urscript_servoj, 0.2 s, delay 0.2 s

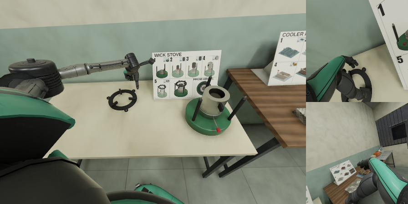R joints -14 26 83 132 91 -72 30, 301 -483 469, 76 49 -43, 65 -63 43, 96, tips 15 -12 123, 21 106 124, 4 106 125, -13 107 122, -28 104 102. L joints 73 63 -83 82 44 -68 83, 566 458 129, -2 0 -100, -63 -78 1, 80, tips 15 0 124, 24 -94 125, 7 -95 125, -10 -41 66, -21 -39 60. Torso joints 283. Base. Head 30 43. Camera 108 42 598, 57 37 -73, 50 -87 -4
servoj([-0.2407, 0.4614, 1.4425, 2.3116, 1.5863, -1.2527, 0.5317]) # right
rq_move(0) # right
set_thumb([0.015, -0.012, 0.123]) # right
set_index([0.021, 0.106, 0.124]) # right
set_middle([0.004, 0.106, 0.125]) # right
set_ring([-0.013, 0.107, 0.122]) # right
set_little([-0.028, 0.104, 0.102]) # right
servoj([1.2698, 1.0953, -1.4473, 1.4379, 0.7694, -1.1941, 1.4459]) # left
rq_move(43) # left
set_thumb([0.015, 0.000, 0.124]) # left
set_index([0.024, -0.094, 0.125]) # left
set_middle([0.007, -0.095, 0.125]) # left
set_ring([-0.010, -0.041, 0.066]) # left
set_little([-0.021, -0.039, 0.060]) # left
set_torso([0.283])
set_base([0.000, 0.000, 0.0000])
set_head([0.5253, 0.7509])

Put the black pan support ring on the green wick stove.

servoj([1.1884, 1.1603, -1.4441, 1.2459, 0.8255, -0.9508, 1.3062]) # left
set_index([0.024, -0.095, 0.125]) # left
set_little([-0.021, -0.039, 0.059]) # left
set_base([0.000, 0.000, 0.0001])
